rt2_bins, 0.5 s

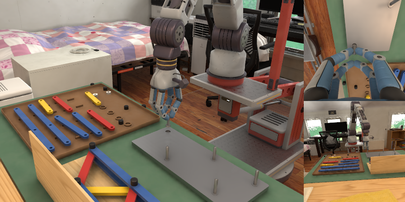R 814 163 76, 0 0 -100, 100 -1 0, 3, tips 18 -9 147, 18 10 147, -18 5 146, -18 -7 146. Base. Camera 1381 802 508, -57 -71 -42, -78 62 1

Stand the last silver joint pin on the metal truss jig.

0 128 128 121 128 128 128 255 128 128 128 128 128 128 128 128 128 128 128 128 128 128 128
